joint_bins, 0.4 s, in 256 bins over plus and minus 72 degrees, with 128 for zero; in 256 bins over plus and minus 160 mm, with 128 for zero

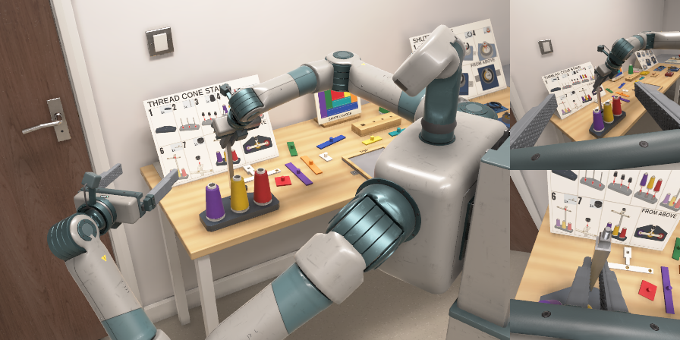R joints 93 19 -90 100 -128 101 102, 729 -88 219, 60 -28 -75, -42 -91 1, 13. L joints 33 46 18 106 -63 83 -30, 557 340 394, 36 -93 -9, -93 -37 3, 128. Torso joints 629. Base. Camera -315 947 1019, 57 -63 -52, -76 -64 -6

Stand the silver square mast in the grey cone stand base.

128 128 128 128 127 128 129 0 128 128 128 128 128 128 128 255 128 128 128 128
